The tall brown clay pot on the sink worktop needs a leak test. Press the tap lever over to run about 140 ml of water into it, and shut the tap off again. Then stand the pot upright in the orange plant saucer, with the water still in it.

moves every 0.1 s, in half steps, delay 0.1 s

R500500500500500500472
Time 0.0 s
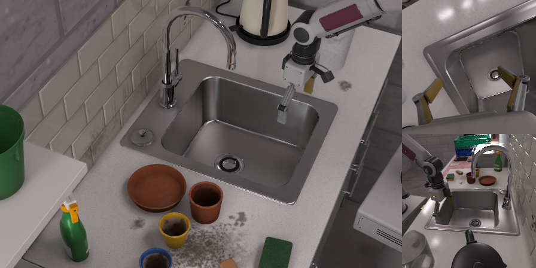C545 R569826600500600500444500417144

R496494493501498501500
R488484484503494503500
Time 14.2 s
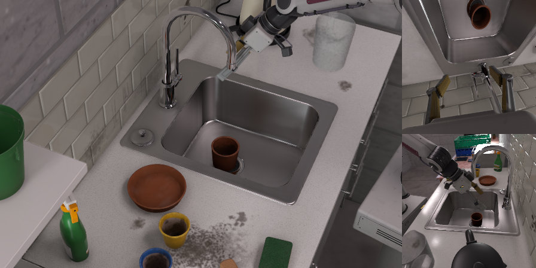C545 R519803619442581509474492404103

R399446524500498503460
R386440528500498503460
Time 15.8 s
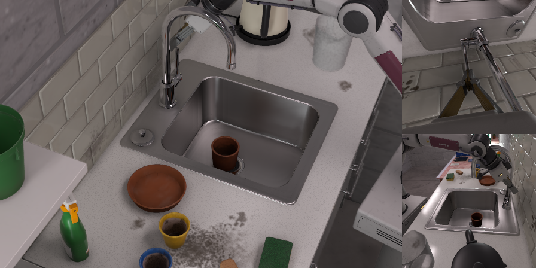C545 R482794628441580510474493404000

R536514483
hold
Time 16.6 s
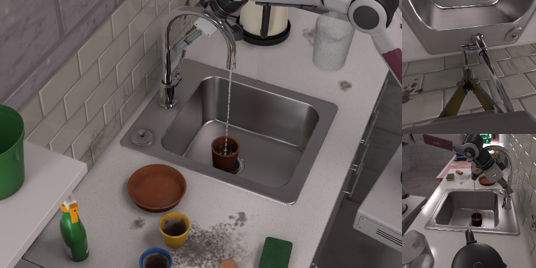C545 R486795626441580510474493404000

R513464499
R523456498
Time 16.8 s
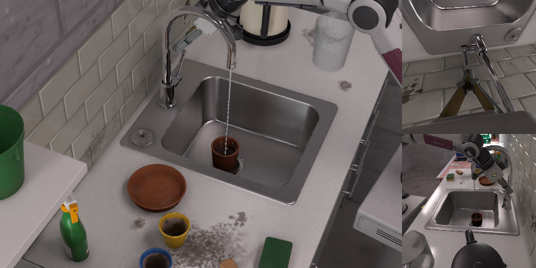C545 R487794626442581510474492404000

R537470490
R547490483
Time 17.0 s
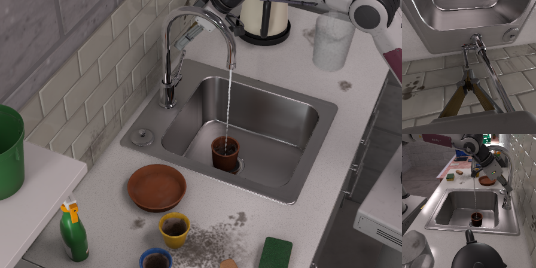C545 R488790626442581509474492404000

R552514479
R549530482
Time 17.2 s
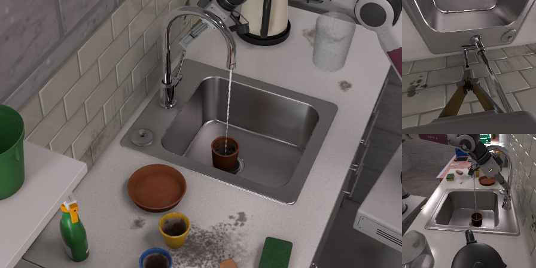C545 R491789625442581509474492404000

R533546488
R519554493
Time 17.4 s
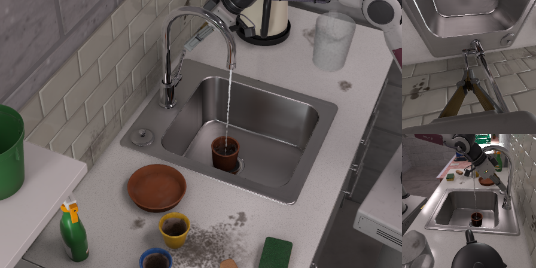C545 R495791623442581509474492404000

R503552497
R494542500
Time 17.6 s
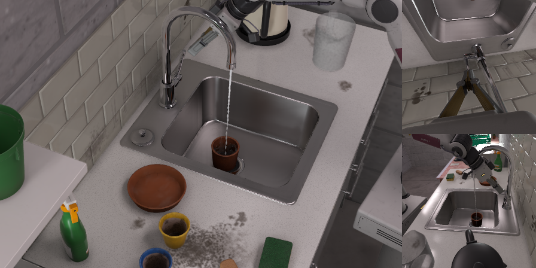C545 R497795622442581510474492404000

R493526501
hold
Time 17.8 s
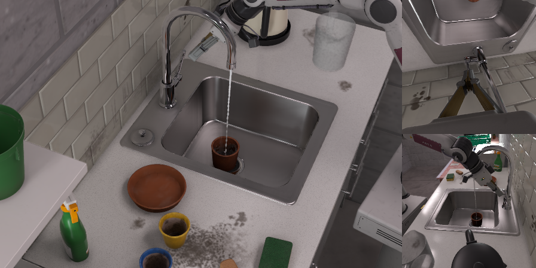C545 R497799622442581509474492404000

hold
hold
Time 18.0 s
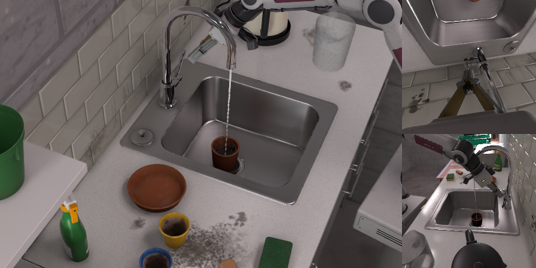C545 R497800622442581509474492404000

hold
hold
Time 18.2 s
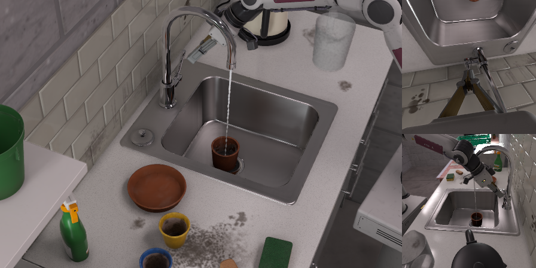C545 R497800622442581509474492404000

hold
hold
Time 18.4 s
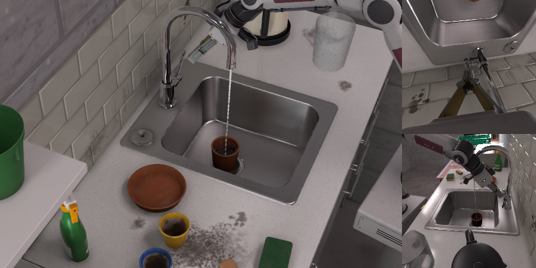C545 R497800622442581509474492404000

hold
hold
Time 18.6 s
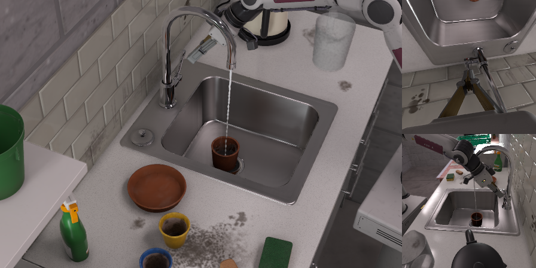C545 R497800622442581509474492404000

hold
hold
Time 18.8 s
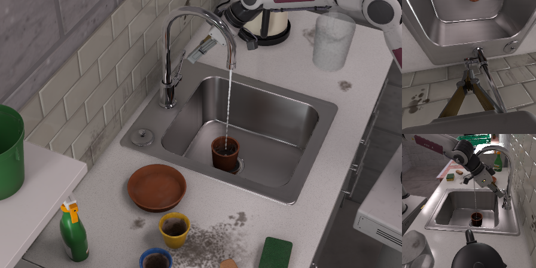C545 R497800622442581509474492404000

hold
hold
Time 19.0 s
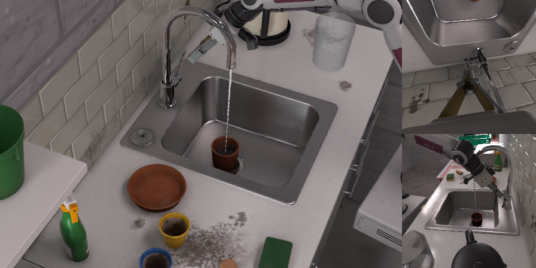C545 R497800622442581509474492404000

hold
hold
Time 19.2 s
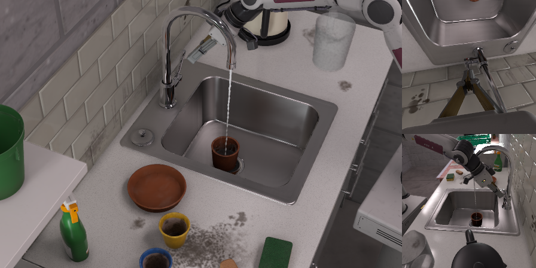C545 R497800622442581509474492404000

hold
hold
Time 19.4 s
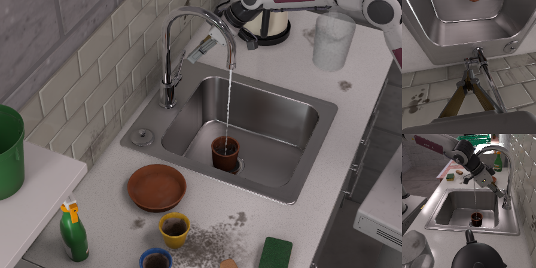C545 R497800622442581509474492404000

hold
hold
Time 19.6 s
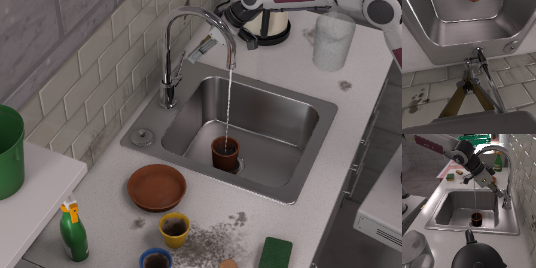C545 R497800622442581509474492404000

hold
hold
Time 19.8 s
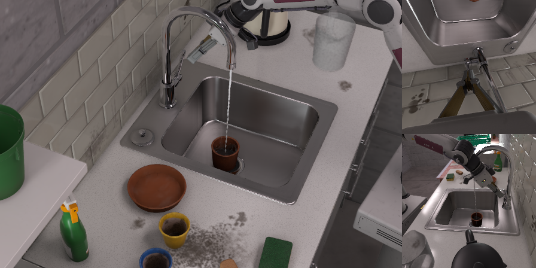C545 R497800622442581509474492404000

hold
hold
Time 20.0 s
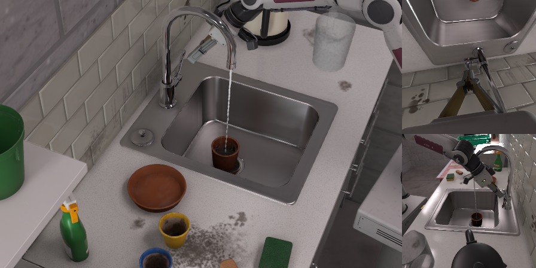C545 R497800622442581509474492404000

hold
hold
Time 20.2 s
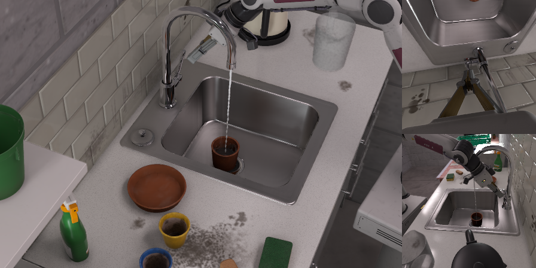C545 R497800622442581509474492404000

hold
hold
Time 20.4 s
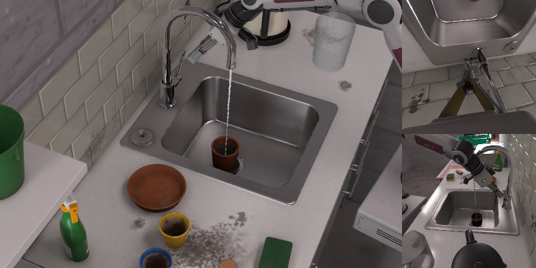C545 R497800622442581509474492404000

hold
hold
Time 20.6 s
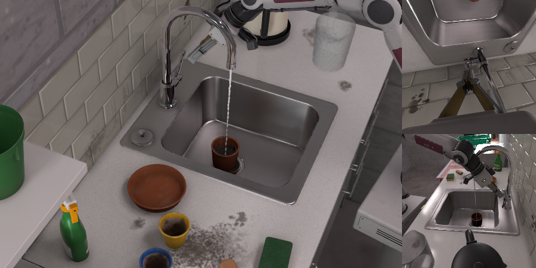C545 R497800622442581509474492404000

hold
hold
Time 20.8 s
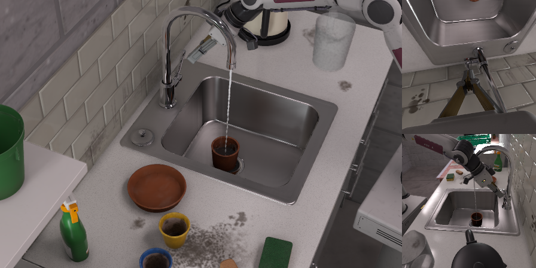C545 R497800622442581509474492404000

hold
hold
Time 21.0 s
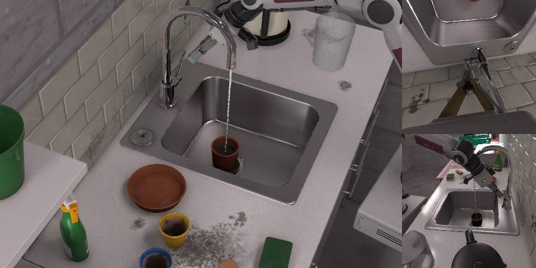C545 R497800622442581509474492404000

hold
hold
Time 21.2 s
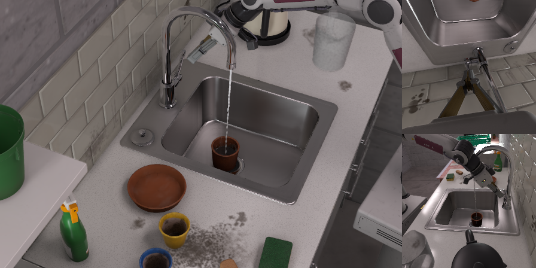C545 R497800622442581509474492404000

hold
hold
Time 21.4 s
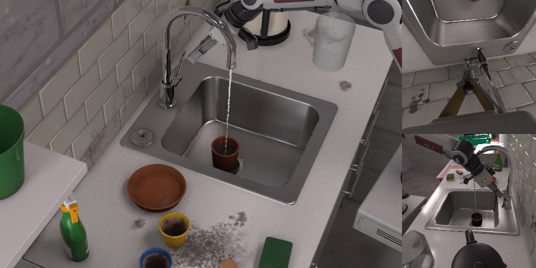C545 R497800622442581509474492404000

hold
hold
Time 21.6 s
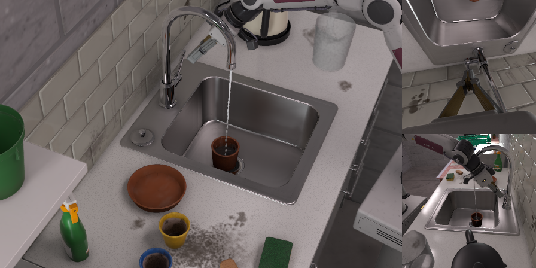C545 R497800622442581509474492404000

hold
hold
